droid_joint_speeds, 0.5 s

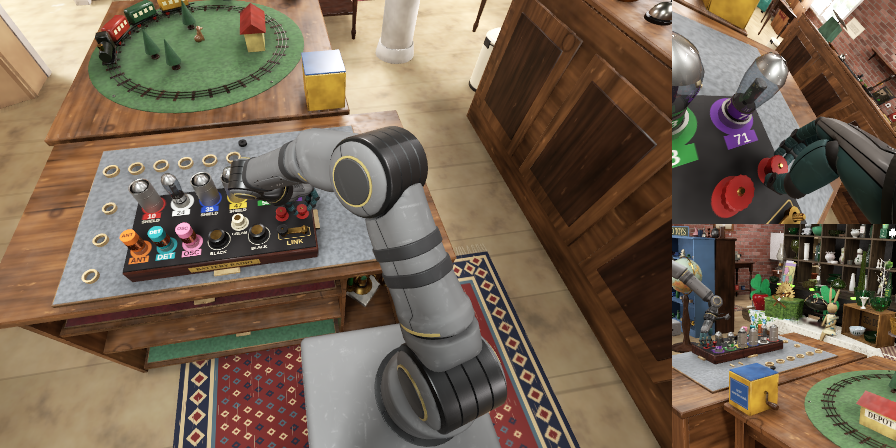R joints -14 44 26 92 119 -69 -49, 493 160 84, 0 0 -100, 46 -89 0, 19, tips 12 23 104, 18 55 105, 4 54 105. Torso joints 519. Base. Head -9 56. Camera 10 149 724, 55 -8 -83, -15 -99 0

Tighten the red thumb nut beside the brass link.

[-0.05, 0.62, -0.07, -1.21, 0.78, -0.90, 1.00, 0.95, -0.002, -0.014, 0.003, 0.001, 0.007, 0.001, 0.000, 0.000, 0.000, 0.000, 0.000, 0.000, 0.000, 0.00, 0.00]
